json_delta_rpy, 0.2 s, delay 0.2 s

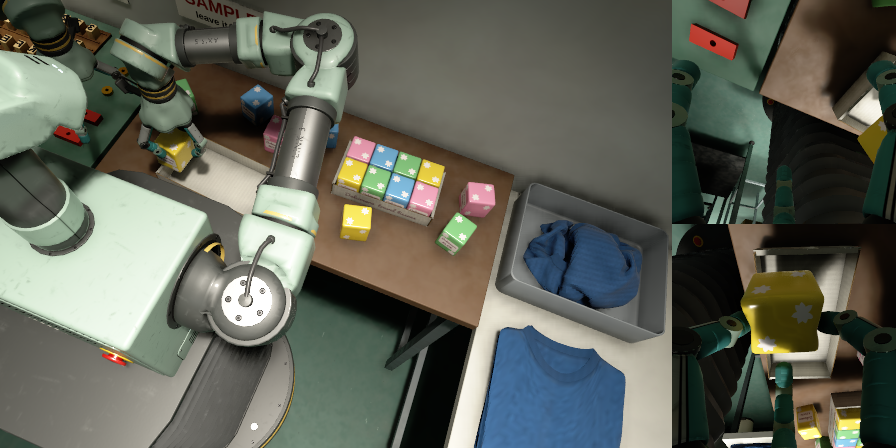R 331 102 150, 0 -1 -100, 81 -58 1, 59, tips 0 -38 147, 33 20 147, -31 18 146. L 336 300 164, 0 0 -100, 83 -56 0, 142, tips 0 82 146, 71 -41 147, -71 -41 146. Base. Camera -80 -315 907, 44 8 -90, 36 -93 9

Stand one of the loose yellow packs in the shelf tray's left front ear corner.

{"right": {"position": {"x": 0.1, "y": -0.4, "z": 0.0}, "grip": 0.40}, "left": {"position": {"x": 0.0, "y": -0.4, "z": 0.1}}}
